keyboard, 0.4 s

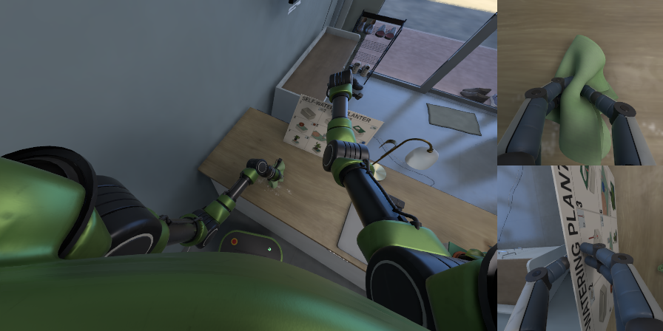R 461 626 650, 28 96 -2, -52 14 -84, 2, tips 0 -8 145, 12 9 147, -12 14 147. L 155 860 413, 27 84 47, 81 7 -58, 9, tips 0 9 144, 12 -14 149, -12 -20 144. Base. Head 11 62. Camera 886, 0 88 47, 100 0 0

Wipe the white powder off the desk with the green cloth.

R> x2 L> a64 w39 x9
